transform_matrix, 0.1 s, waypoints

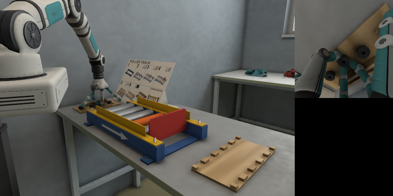R 290 622 29, 0 0 -100, -28 96 0, 27, tips 0 -21 147, 111 -36 131, 12 17 147, -13 17 147, -112 -37 130. Base. Camera 251 -632 378, 25 94 -26, 97 -26 -2
matrix: -0.961 -0.278 -0.002 0.290 -0.278 0.961 0.004 0.622 0.001 0.005 -1.000 0.029; gripper: 0.027; thumb: 0.000 -0.021 0.147; index: 0.111 -0.036 0.131; middle: 0.012 0.017 0.147; ring: -0.013 0.017 0.147; little: -0.112 -0.037 0.130
base: 0.000 0.000 0.000

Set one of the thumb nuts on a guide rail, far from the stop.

matrix: -0.961 -0.276 -0.002 0.290 -0.276 0.961 -0.008 0.622 0.004 -0.007 -1.000 0.028; gripper: 0.011; thumb: 0.000 -0.019 0.146; index: 0.113 -0.037 0.129; middle: 0.011 0.015 0.146; ring: -0.012 0.016 0.146; little: -0.113 -0.036 0.129
